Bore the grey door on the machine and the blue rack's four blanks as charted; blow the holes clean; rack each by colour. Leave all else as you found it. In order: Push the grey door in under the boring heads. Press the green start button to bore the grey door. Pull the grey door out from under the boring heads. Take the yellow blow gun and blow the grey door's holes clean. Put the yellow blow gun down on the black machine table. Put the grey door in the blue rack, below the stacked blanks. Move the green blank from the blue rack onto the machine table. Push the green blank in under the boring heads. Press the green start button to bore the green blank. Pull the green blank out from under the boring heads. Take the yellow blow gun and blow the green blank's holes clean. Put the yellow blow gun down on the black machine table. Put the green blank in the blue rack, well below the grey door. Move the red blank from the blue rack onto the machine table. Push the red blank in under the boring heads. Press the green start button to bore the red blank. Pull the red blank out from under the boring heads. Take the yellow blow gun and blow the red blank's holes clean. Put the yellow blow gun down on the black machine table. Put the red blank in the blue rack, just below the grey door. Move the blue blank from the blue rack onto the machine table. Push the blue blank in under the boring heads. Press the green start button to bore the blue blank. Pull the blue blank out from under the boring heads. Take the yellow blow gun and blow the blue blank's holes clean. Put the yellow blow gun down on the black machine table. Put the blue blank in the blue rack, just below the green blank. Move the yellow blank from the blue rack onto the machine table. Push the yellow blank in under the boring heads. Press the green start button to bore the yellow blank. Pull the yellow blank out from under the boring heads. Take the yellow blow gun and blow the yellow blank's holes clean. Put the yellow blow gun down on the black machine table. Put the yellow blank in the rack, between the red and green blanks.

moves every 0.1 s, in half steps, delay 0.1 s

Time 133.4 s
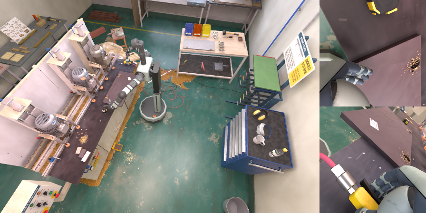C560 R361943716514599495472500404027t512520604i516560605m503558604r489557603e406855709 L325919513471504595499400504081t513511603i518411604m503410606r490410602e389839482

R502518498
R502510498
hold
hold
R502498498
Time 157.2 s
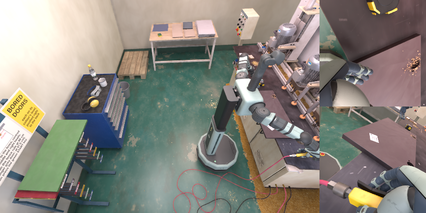C550 R768845389465594501503500600022t512524604i518563605m503554604r490553601e728768389 L765829595549504413502400496081t513511603i518411604m503410606r490410602e695749612

R504514498
R500504500
hold
hold
Rt503534483m500505500r500505501
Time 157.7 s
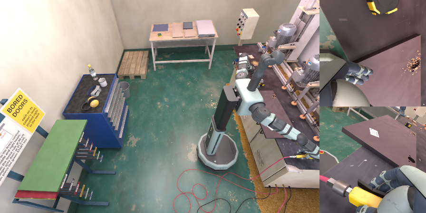C550 R770850388465594502504500600022t513524604i518563605m503555605r490553601e729776392 L764829595549504413502400496081t513511603i518411604m503410606r490410602e695749612

Rm500512501r500515502
Rm500512500r500516502
Rm501512499r500516500
Rm500513499r500511499
hold
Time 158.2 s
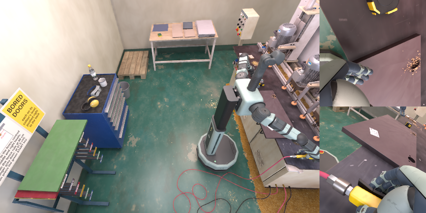C550 R770850388465594502504500600029t513524604i517564605m503568605r490570603e729776392 L765829595549504413502400496081t513511603i518411604m503410606r490410602e695749612

Rm499505500
hold
R498496502500500500500
hold
hold
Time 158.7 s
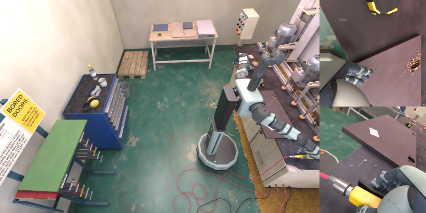C550 R770850388465594502504500600034t513524604i517564605m502577605r490576602e729776392 L764829595549504413502400496081t513511603i518411604m503410606r490410602e695749612

R498502502498498494500
R498506502499498486500
R498510500499498478500
R498518500499498470500
R500522502499498466500
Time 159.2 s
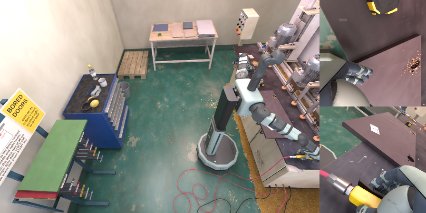C550 R771852388474597501504500600034t513524604i517564605m502577605r490576602e727772389 L765829595549504413502400496081t513511603i518411604m503410606r490410602e695749612

R498520500499500468500
R498514502499500474500
R498508502499500482500
hold
R498500502500498498500
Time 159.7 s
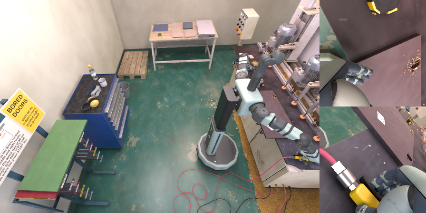C550 R772857388497600500505500600033t514524603i517564605m502577605r490576602e725766385 L764829594549504413502400496081t513511603i518411604m503410606r490410602e695749612

hold
hold
Rt501529487i500474492
Rt500513496i500489498
Rt499500500i499500500
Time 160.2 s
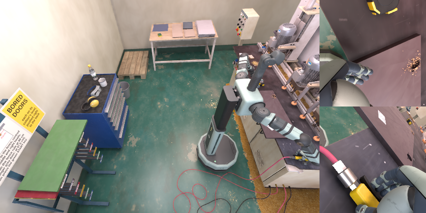C550 R772858388499600500505500600033t514524603i517564605m502577605r490576602e725767385 L764829595549504413502400496081t513511603i518411604m503410606r490410602e695749612

Rt499500500i500501500m500501500r500501500
Rt497501499m500502500r500502500
Ri501496500r500502500
Rt499505499i500495500m500503500r500503500
Rt499502499i500498500m500506500r500506500
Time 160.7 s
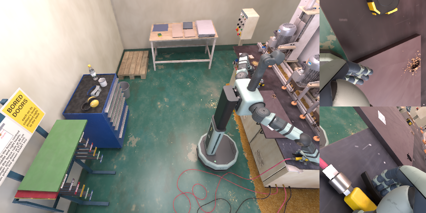C550 R772858388500600500504500600048t514515605i517573605m502579605r489578602e725767385 L765829595549504413502400496081t513511603i518411604m503410606r490410602e695749612

Rt499494500i500501500m501508501r500508500
Rt498486499i500504500m501509500r500507500
Rt498482499i500509500m501506500r500506500
Rt499487500r500504500
R498498500t500495500i500503500
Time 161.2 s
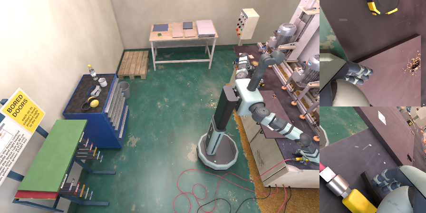C550 R772858388499600500504500600069t512502604i517578605m503589605r489588602e725766385 L764829595549504413502400496081t513511603i518411604m503410606r490410602e695749612

R496490500t501501500i500499500
R496482500500502500500
R494468502500504500500t500501500r500499500
R490456504500504500500m500499500r500498500
R492458504500504500500m500498500r500498500
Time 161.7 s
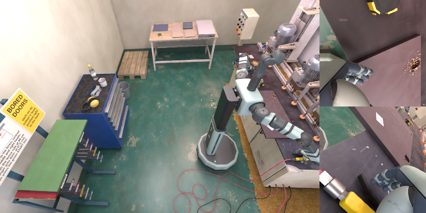C550 R771854388499600500505500600075t513498604i517581605m503590605r489590602e725762385 L764829595549504413502400496081t513511603i518411604m503410606r490410602e695749612

R492470502m500497500r500498500
R494484500m500497500r500498500
Rm500497500r500497500
R498498500m500497500r500497500
Rm500497500r500497500
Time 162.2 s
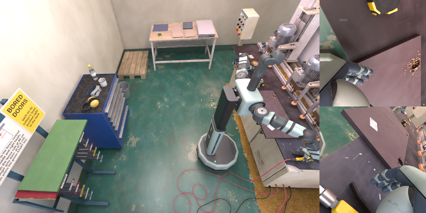C550 R770847389499600500507500600073t512498604i517581605m503586605r489586602e725754385 L764829595549504413502400496081t513511603i518411604m503410606r490410602e695749612

Rm500497500r500497500
Rr500497500
Rm500497500
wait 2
R498500500
R496508500500498500500
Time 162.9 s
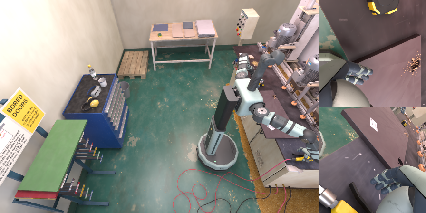C550 R770847389499600500507500600070t512498604i517581605m503581605r490581602e725754385 L764829595549504413502400496081t513511603i518411604m503410606r490410602e695749612

R492518500500494500500
R492528500500492498500
R492534502500492498500
R494532502
R496528500500498500500
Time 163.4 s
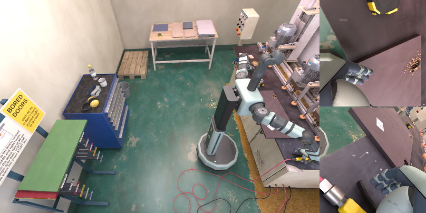C550 R769852389500600500503500600070t512498604i517581605m503581605r490581602e726760385 L764829595549504413502400496081t513511603i518411604m503410606r490410602e695749612

R496520500
R498512500
hold
hold
hold
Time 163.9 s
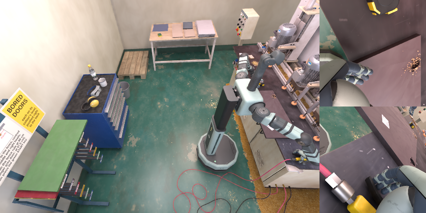C550 R769858389500600500501500600070t512498604i517581605m503581605r490581602e726765386 L764829595549504413502400496081t513511603i518411604m503410606r490410602e695749612

Rt500505500i500497500m500496500r500496500
Rt500506500i500496500m500494500r500495500
Rt500506500i500496500r500495500
Rt500506500i500496500m500495500r500495500
Rt500506500i500496500m500495500r500495500
Rt500506500i500496500m500495500r500495500
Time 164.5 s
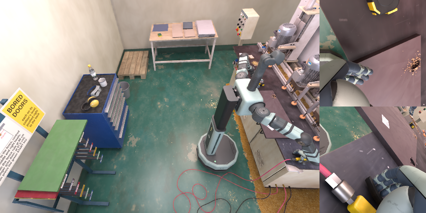C550 R769858389500600500501500600059t512504604i517577605m503575605r490576602e726765386 L764829595549504413502400496081t513511603i518411604m503410606r490410602e695749612

Rt500505500i500501500m500495500r500495500
Rt500500501m500495500r500495500
Rt500499500m500495500r500495500
Rt500510499i500494500m500498500r500498500
Rt502529494i500484499m500494499
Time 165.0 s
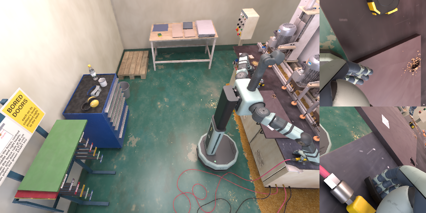C550 R769858389500600500501500600052t513507605i517576605m503568605r490568602e726765386 L764829595549504413502400496081t513511603i518411604m503410606r490410602e695749612

Rt504543485i500475497m500490497
R496494500t504542483i500475496m501487496
R498484502t501534483i500471492m501483495
R500470502t497530486i501470492m501484496r500496500
R500456504t496531485i501470491m500484496r500492500
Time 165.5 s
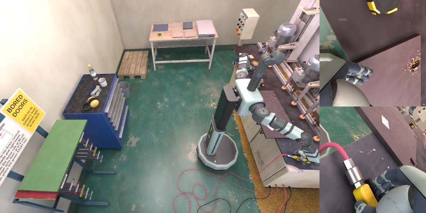C550 R768857389499600500502500600026t519526602i516568605m503562604r490567602e726763385 L764829594549504413502400496081t513511603i518411604m503410606r490410602e695749612

R493446514500500502500t495533484
R483442527498502506500t495535482i500473492m501487496
R470444545494504512500e513408531
R457448562491508518500e512404541
R449450574489512522500
